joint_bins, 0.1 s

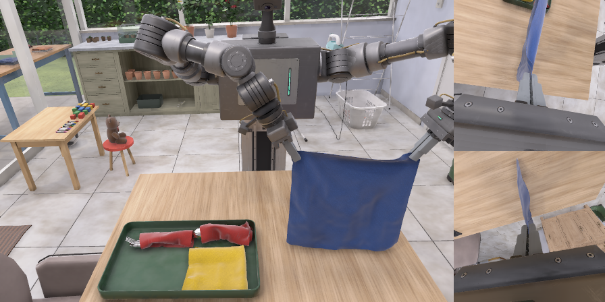R joints 118 11 -111 96 -38 27 -80, 513 55 330, -4 50 -86, -100 0 5, 2. L joints 126 54 -124 92 -67 46 -136, 513 360 330, -5 -50 -86, -100 0 6, 2. Torso joints 727. Base. Camera 1267 -65 756, -88 -7 -48, -6 100 -4

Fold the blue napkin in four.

126 129 129 133 128 125 131 7 127 132 129 134 128 126 130 7 128 128 128 128
